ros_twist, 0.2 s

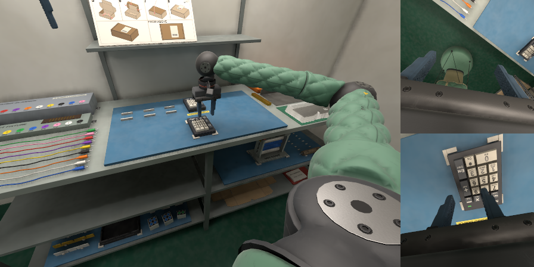R 615 -496 81, 0 0 -100, 36 93 0, 49. L 643 -29 435, 0 0 -100, 0 -100 0, 110. Base. Camera 129 -61 459, 62 -51 -60, -64 -77 0

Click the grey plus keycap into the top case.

right_twist: {linear: {x: 0.031, y: 0.037, z: 0.152}, angular: {x: 0.00, y: 0.00, z: 0.00}}
right_gripper: {position: 0.080}
left_twist: {linear: {x: -0.010, y: 0.008, z: 0.006}, angular: {x: 0.00, y: 0.00, z: 0.00}}
left_gripper: {position: 0.110}
cmd_vel: {linear: {x: 0.000, y: 0.000}, angular: {z: 0.00}}
